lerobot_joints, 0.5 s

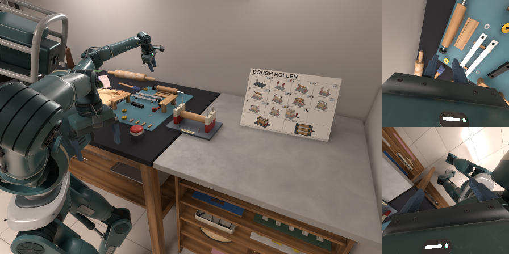R joints 152 40 -104 140 -38 76 -35, 200 -121 1133, 0 0 -100, -84 -54 0, 110. L joints 124 78 -113 58 -106 83 -50, 431 729 1094, 20 37 -91, -43 -80 -42, 35. Torso joints 405. Base. Camera 342 -763 1573, 18 83 -52, 98 -21 0
{"right_j1.pos": 152.0, "right_j2.pos": 39.9, "right_j3.pos": -104.3, "right_j4.pos": 140.1, "right_j5.pos": -37.8, "right_j6.pos": 76.3, "right_j7.pos": -35.5, "right_grip.pos": 100, "left_j1.pos": 124.1, "left_j2.pos": 78.2, "left_j3.pos": -113.3, "left_j4.pos": 58.5, "left_j5.pos": -105.5, "left_j6.pos": 82.9, "left_j7.pos": -50.4, "left_grip.pos": 31, "t1.pos": 404.8, "forward.pos": 0.0, "left.pos": 0.0, "turn_left.pos": 0.0}

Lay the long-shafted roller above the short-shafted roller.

{"right_j1.pos": 151.8, "right_j2.pos": 40.4, "right_j3.pos": -104.6, "right_j4.pos": 140.2, "right_j5.pos": -38.0, "right_j6.pos": 76.5, "right_j7.pos": -35.8, "right_grip.pos": 100, "left_j1.pos": 124.2, "left_j2.pos": 78.2, "left_j3.pos": -113.3, "left_j4.pos": 58.8, "left_j5.pos": -105.7, "left_j6.pos": 83.1, "left_j7.pos": -50.1, "left_grip.pos": 31, "t1.pos": 404.7, "forward.pos": -22.7, "left.pos": 34.2, "turn_left.pos": -3.7}
